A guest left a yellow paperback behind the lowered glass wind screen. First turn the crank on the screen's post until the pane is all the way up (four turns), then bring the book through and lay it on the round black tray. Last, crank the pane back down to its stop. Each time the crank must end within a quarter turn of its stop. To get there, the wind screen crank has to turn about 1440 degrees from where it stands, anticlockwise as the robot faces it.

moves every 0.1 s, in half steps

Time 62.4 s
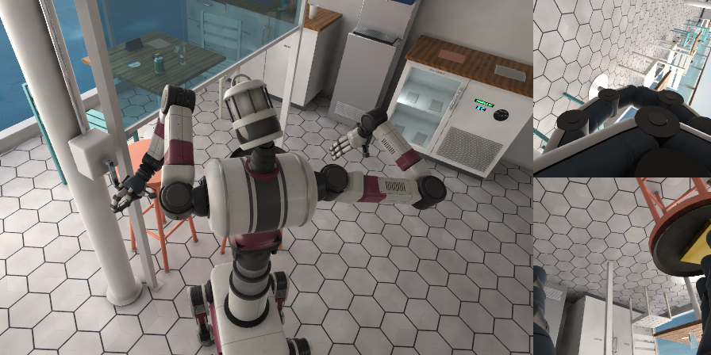C543 R610725539491594533403500475126t500425645i523574647m500574647r477574647e656700458 L383762466452551429477414454000t500517639i523540540m500508643r477539543e442659501

L443464402
L449438411
L459418427
L470400446
L482390467
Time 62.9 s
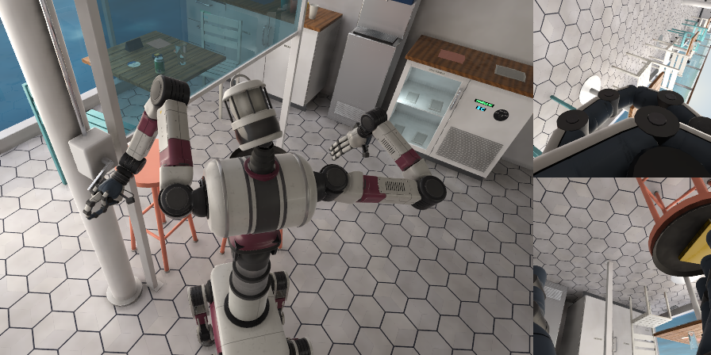C543 R609724539491594534403500475126t500425645i523574647m500574647r477574647e656700458 L371745446452551429476414454000t500517639i523540540m500508643r477539543e438648495

L494382490e518372402
L507382512e532378396
L519386534e546394395
L532396553e552414405
L541410571
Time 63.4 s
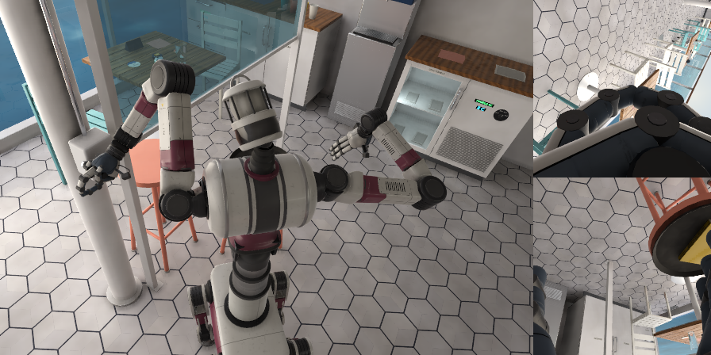C543 R610724538492594534403500475126t500425645i523574647m500574647r477574647e656700458 L374718451453554430475416452000t500517639i523540539m500508643r477539543e446625476

L550424586
L551448589
L548468585
L539484567
L529492550
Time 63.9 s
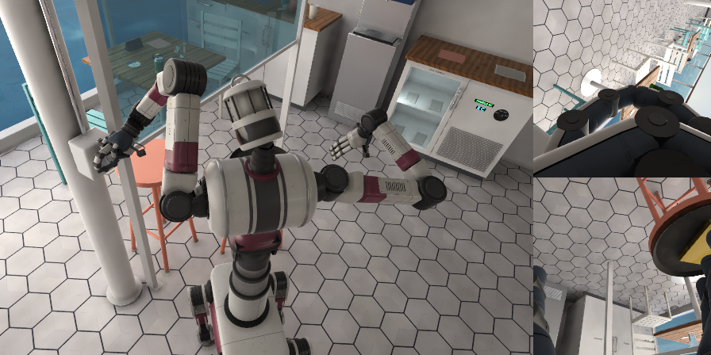C543 R610724538492594534403500475126t500425645i523574647m500574647r477574647e656700458 L383708466453555431474416451000t500517639i523540540m500508643r477539543e455621471

L520496536
hold
hold
hold
hold
Lt500490498i500470483m500495379r500474478
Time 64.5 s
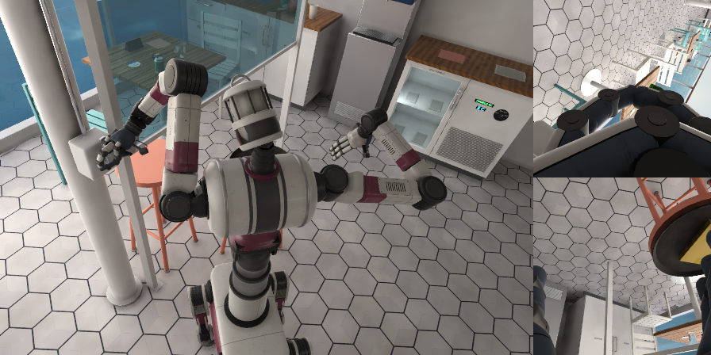C543 R610724538491594534403500475126t500425645i523574647m500574647r477574647e656700458 L384708468453555431475416451000t500517639i523540540m500508643r477539543e456621472

Lt500496501i500492494m500515394r500493492
Lt500518510i500504531m500535435r500506531
Lt500544510i500488578m500513480r500487578
Lt500550502i500436605m500458516r500434603
Lt500540496i500381581m500396542r500390580
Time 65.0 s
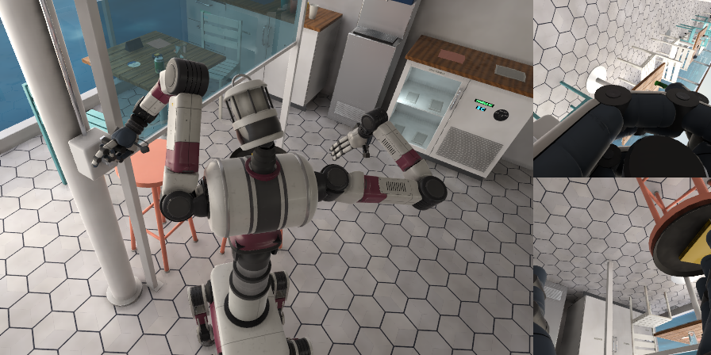C543 R610725538491594534403500475126t500425645i523574647m500574647r477574647e656700458 L385707470452557433472418451012t500556651i523538608m500526621r477537612e456620470

Lt500526492m500399526r500400538
Lt500513493i500427501m500432500r500437503
Lt500507496m500470492r500467493
L503500504t500502499m500489496r500482495
L515486520t500499500m500497498
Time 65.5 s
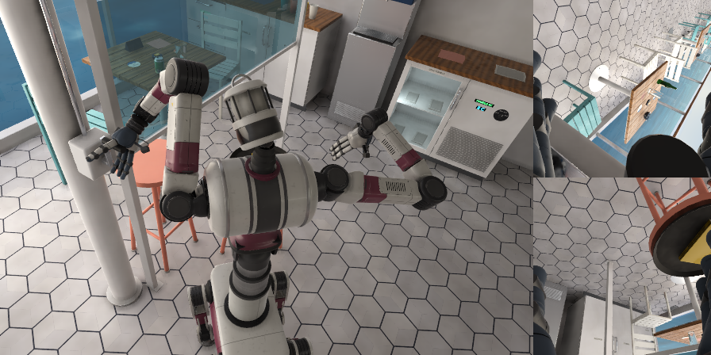C543 R610725538491594534403500475126t500425645i523574647m500574647r477574647e656700458 L385708470452558434470418450126t500582642i523428647m500423647r477431648e456620469

L529470541t500496501m500501499
L545454559t500496502i500499500m500501500e512494488
L554444572e503494488
L557442580m500501500e495496493
L558446583t500498501m500501500e493502505
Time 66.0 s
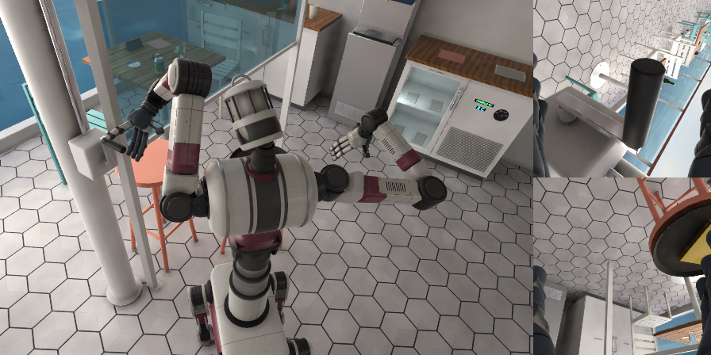C543 R610725538491594534403500475126t500425645i523574647m500574647r477574647e656700458 L397696486451557434471418451126t500578644i523426647m500424647r477426647e459619467

L556454578m500501500e501510516
L550464571
L541474557m500501500
L530482543t500499500
L515490525
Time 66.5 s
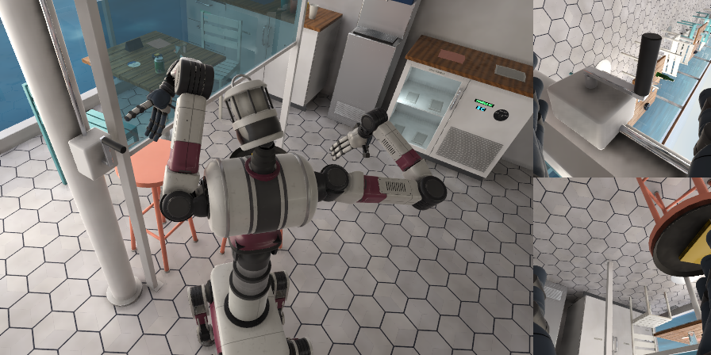C543 R610725539491594534403500475126t500425645i523574647m500574647r477574647e656700458 L408687502451557434471418451126t500576645i523426647m500426647r477426647e461622472

L505496509
L500500500
hold
hold
hold
